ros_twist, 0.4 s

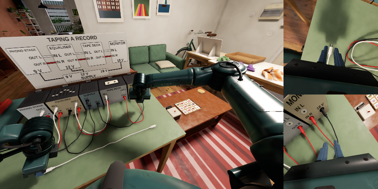R 547 -104 81, 41 -7 -91, -20 -98 -1, 21. L 301 324 43, -12 42 -90, 97 25 -1, 21. Base. Camera 113 -19 479, 77 -17 -62, -22 -98 0

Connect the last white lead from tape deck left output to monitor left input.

right_twist: {linear: {x: -0.095, y: -0.029, z: -0.011}, angular: {x: -0.01, y: 0.00, z: -0.69}}
right_gripper: {position: 0.021}
left_twist: {linear: {x: 0.000, y: 0.000, z: 0.000}, angular: {x: 0.00, y: 0.00, z: 0.00}}
left_gripper: {position: 0.021}
cmd_vel: {linear: {x: 0.000, y: 0.000}, angular: {z: 0.000}}
